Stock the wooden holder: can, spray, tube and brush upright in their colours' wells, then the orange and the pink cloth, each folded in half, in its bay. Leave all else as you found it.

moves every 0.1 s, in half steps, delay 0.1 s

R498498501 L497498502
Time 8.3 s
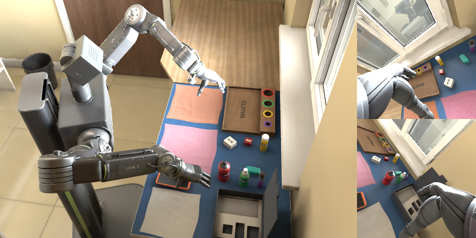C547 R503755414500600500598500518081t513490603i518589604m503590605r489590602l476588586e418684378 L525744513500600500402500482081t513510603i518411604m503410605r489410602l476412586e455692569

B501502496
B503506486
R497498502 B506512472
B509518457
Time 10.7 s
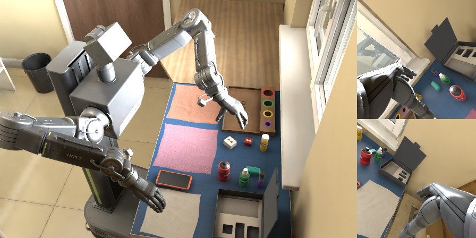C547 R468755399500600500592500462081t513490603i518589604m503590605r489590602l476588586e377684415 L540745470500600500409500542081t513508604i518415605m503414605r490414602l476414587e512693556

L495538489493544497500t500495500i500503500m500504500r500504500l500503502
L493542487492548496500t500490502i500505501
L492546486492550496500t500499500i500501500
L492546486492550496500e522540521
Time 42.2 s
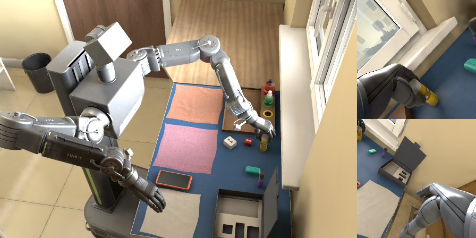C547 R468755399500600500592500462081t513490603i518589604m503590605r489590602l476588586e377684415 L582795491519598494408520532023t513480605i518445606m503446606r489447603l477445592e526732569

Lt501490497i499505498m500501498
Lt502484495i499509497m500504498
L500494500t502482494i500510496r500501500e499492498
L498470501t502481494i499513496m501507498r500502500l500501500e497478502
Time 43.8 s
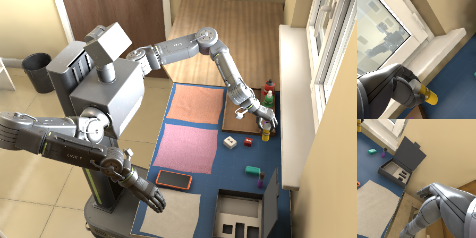C547 R468755399500600501592500462081t513490603i518589604m503590605r489590602l476588586e377684415 L584781500518598494406519529021t513479604i517444606m503445606r490453602l477450592e523724575

L534496633501486504500e472496582
L536494639501486504500
L536494639501486504500
L534496633502486503500
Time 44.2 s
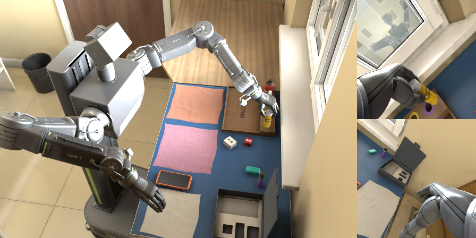C547 R468755399500600500592500462081t513490603i518589604m503590605r489590602l476588586e377684415 L589781519516599495404517523021t513479604i517444606m503445606r490453602l477450592e519724589

L530502614502488503500
L523510590501492502500
L516520563501494502500
L509524543e492508516
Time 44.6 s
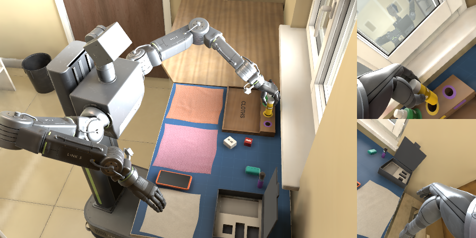C547 R468755399500600500592500462081t513490603i518589604m503590605r489590602l476588586e377684415 L594782535515599497403515518021t513479604i517444606m503445606r490453602l477450592e515727596

L505520524e498504504
hold
hold
hold
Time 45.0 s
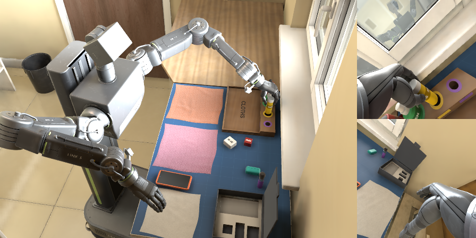C547 R469755399500600500592500462081t513490603i518589604m503590605r489590602l476588586e377684415 L594785538515599497403515518021t513479604i517444606m503445606r490453602l477450592e515727597

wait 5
L497498500
hold
hold
L498504497499500498500
L496512495500500497500
L496524495
L496530498
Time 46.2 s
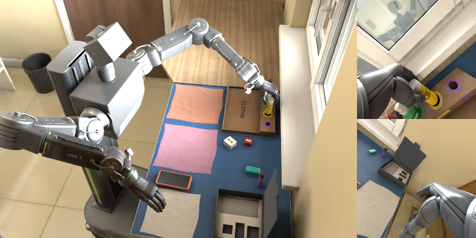C547 R468755399500600500592500462081t513490603i518589604m503590605r489590602l476588586e377684415 L594786537515599497403516518021t513479604i517444606m503445606r490453602l477450592e515728597

L497538500
L497540500
L497530500
hold
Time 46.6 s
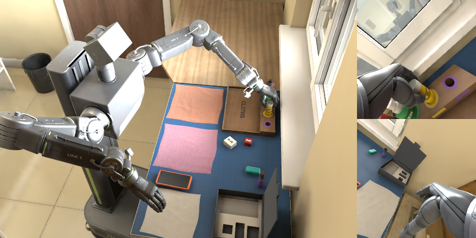C547 R468755399500600500592500462081t513490603i518589604m503590605r489590602l476588586e377684415 L594792537516599498403516518021t513479604i517444606m503445606r490453602l477450592e516730596

hold
L498500501
hold
hold
hold
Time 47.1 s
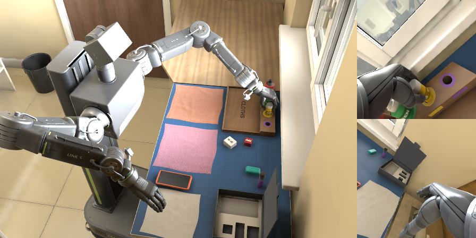C547 R469755399500600500592500462081t513490603i518589604m503590605r489590602l476588586e377684415 L594793537516599497403516518021t513479604i517444606m503445606r490453602l477450592e516731596

Lt501486497i500509498m500505499
L497498500500502500500t500495499i500503499m500502499
L497498500500504500500t500501500i500499500m500499500r500499500l500499500
Lt500501500r500498500l500498500
L498498501499504498500t500501500i500498500m500498500r500497500l500497500
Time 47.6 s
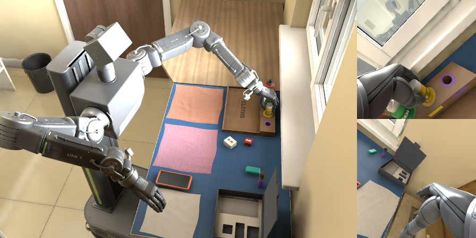C547 R468755399500600500592500462081t513490603i518589604m503590605r489590602l476588586e377684415 L594793537516599497403516519025t512481605i518443606m503444606r490452602l477450592e516731596

L498494501t500502500i500498500m500497500r500497500l500497500
L498478501t500505500i500494500m500493500r500493500l500493500
L498458497500502500500t500510500i500490500m500489500r500482500l500484500
L492434476500502500500t500509500i500489500m500489500r500484501l500485500e500468493
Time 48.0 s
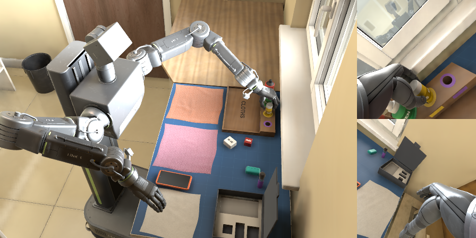C547 R469755399500600500592500462081t513490603i518589604m503590605r489590602l476588586e377684415 L594790537516599497403517520040t512488605i518435606m503435606r490439602l476437592e515730597

L485420449500504500500r500488500l501489500
L477434413500508500500r500494500l501494499
L467460383500510500500
L463484364499510498500l500498500e534482421
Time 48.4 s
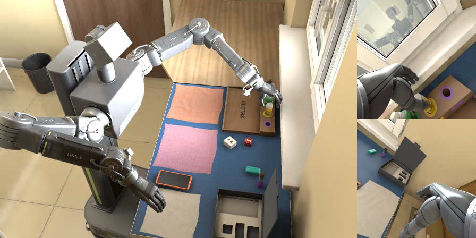C547 R468755399500600500592500462081t513490603i518589604m503590605r489590602l476588586e377684415 L591781526516599496404517523049t512491605i518430606m503430606r490430602l477429592e517725592

L460498356499510498500e536488410
L461500353499512498500e535490401
L459502354499512498500e531496399
L459502354499512498500e526498395
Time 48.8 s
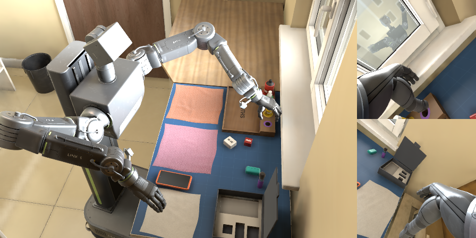C547 R469755399500600500592500462081t513490603i518589604m503590605r489590602l476588586e377684415 L586781503517598495406517529049t512492605i518429606m503430606r490430602l477428592e523723578

L459504354499512498500e521502389
L462502355499512498500e515502383
L461504353499512498500
L459502354498512497500
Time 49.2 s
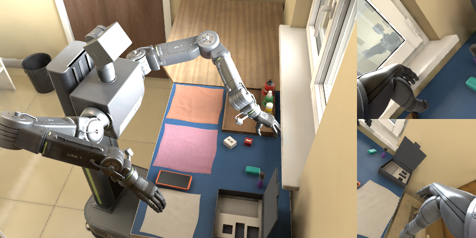C547 R468755399500600500592500462081t513490603i518589604m503590605r489590602l476588586e377684415 L580781480517598494408518535049t512492605i518429606m503430606r490430602l477428592e525723560

L459502354498512497500
L460502356498512497500e487516376
L461502360499512498500e479516375
L465502377499510498500
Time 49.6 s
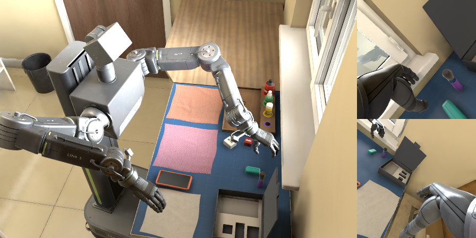C547 R468755399500600500592500462081t513490603i518589604m503590605r489590602l476588586e377684415 L574782457517598493411519541049t512492605i518429606m503430606r490430602l477428592e524726541

L471502402499508498500
L481500440
hold
hold
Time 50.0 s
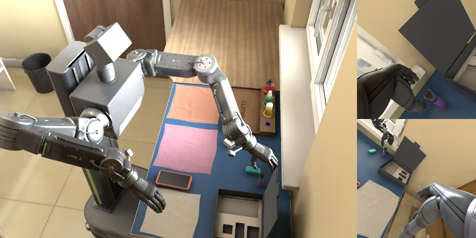C547 R468755399500600500592500462081t513490603i518589604m503590605r489590602l476588586e377684415 L571782444517598492412519544049t512492605i518429606m503430606r490430602l477428592e521728530

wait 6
L501498504
hold
L501498504
hold
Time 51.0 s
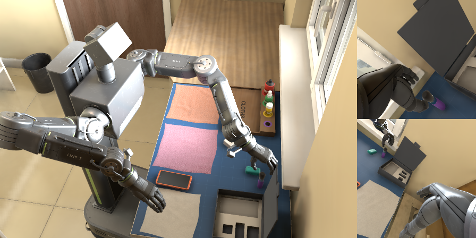C547 R468755399500600500592500462081t513490603i518589604m503590605r489590602l476588586e377684415 L571782444518598492412520544049t512492605i518429606m503430606r490430602l477428592e521728530

hold
L500526503
L500556503
L498578504
L498578504e498540487
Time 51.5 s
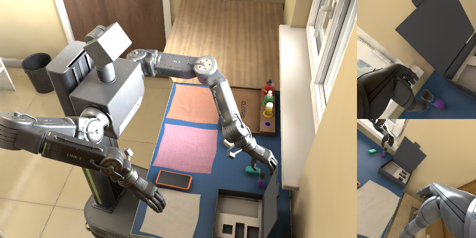C547 R468755399500600500592500462081t513490603i518589604m503590605r489590602l476588586e377684415 L571787444518598492412520544049t512492605i518429606m503430606r490430602l477428592e521732529

L498556504
hold
hold
hold
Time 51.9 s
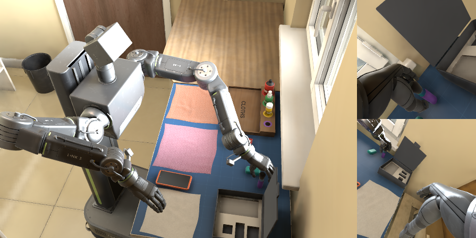C547 R468755399500600500592500462081t513490603i518589604m503590605r489590602l476588586e377684415 L571796444518598492412520544049t512492605i518429606m503430606r490430602l477428592e521735528

hold
hold
Lt500495500i500503500m500506500r500505500l500504500
hold
Lt500495500i500504500m500506500r500505500
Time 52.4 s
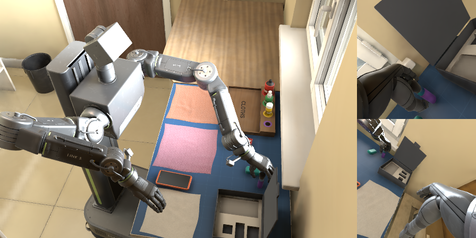C547 R468755399500600500592500462081t513490603i518589604m503590605r489590602l476588586e377684415 L571796444518598492412520544043t512488605i518431606m503434606r490433602l477431592e521735528

Lt500496500i500505500m500506500r500505500l500503500
Lt500496500i500506500m500506500r500505500l500503500
Lt500496500i500506500m500506500r500505500l500503500
Lt500496500i500507500m500506500r500505500l500503500
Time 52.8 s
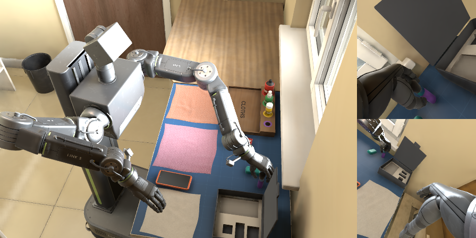C547 R468755399500600500592500462081t513490603i518589604m503590605r489590602l476588586e377684415 L571796444518598492412520544032t512484605i518438606m503441606r490439602l477435592e521735528

Lt500496500i500507500m500506500r500505500l500503500
Lt500495500i500507500m500507500r500505500l500503500
Lt500495500i500507499m500507499r500505500l500504500
Lt500495500i500507499m500506499r500505500
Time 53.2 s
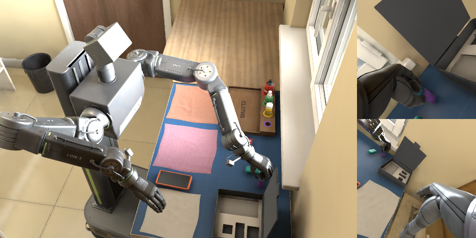C547 R468755399500600500592500462081t513490603i518589604m503590605r489590602l476588586e377684415 L571796444518598492412520544018t513479605i518447606m503449606r490445602l477438592e521735528

Lt500495500i500506500r500505500l500504500
Lt500499500i500501500m500501500r500506500l500505500
Lt501492498i500502499m500502499r500507500l500510500
Lt501486495i499506497m500504498l500511500
